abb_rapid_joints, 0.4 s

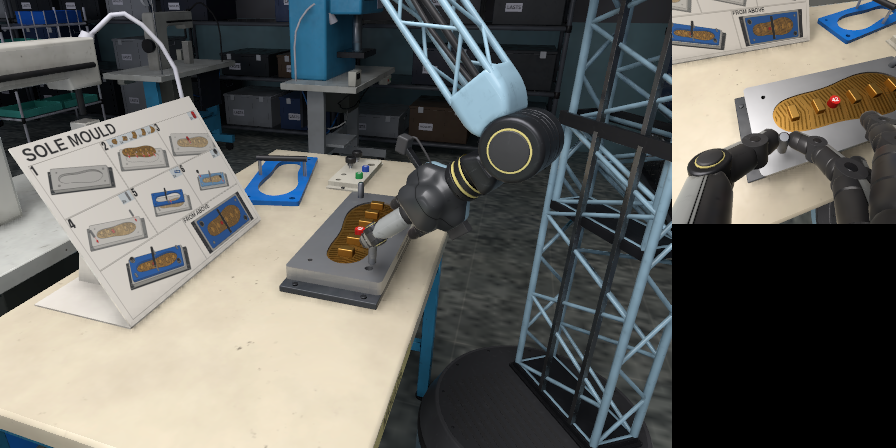R joints -3 101 36 103 57 -91 90, 523 149 103, 45 -60 -67, -81 -59 -1, 8, tips 0 -17 175, 30 95 176, 0 14 177, -30 94 177. Torso joints 977. Camera 773 834 454, -23 -88 -42, -97 26 0
MoveAbsJ [-3.1,100.6,36.0,102.9,57.4,-91.0,90.2], vmax, fine, tool0;
g_MoveTo 7.6;
Set_thumb [0.0,-16.9,174.9];
Set_index [30.3,95.1,176.4];
Set_middle [0.0,14.0,177.4];
Set_ring [-30.3,94.3,176.6];
Set_torso [977.1];

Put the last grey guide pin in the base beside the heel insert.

MoveAbsJ [-2.9,100.4,36.1,102.2,58.3,-90.4,88.2], vmax, fine, tool0;
g_MoveTo 0.0;
Set_thumb [0.0,-1.8,168.9];
Set_index [30.3,95.0,176.5];
Set_middle [0.0,-11.0,165.4];
Set_ring [-30.3,94.0,176.7];
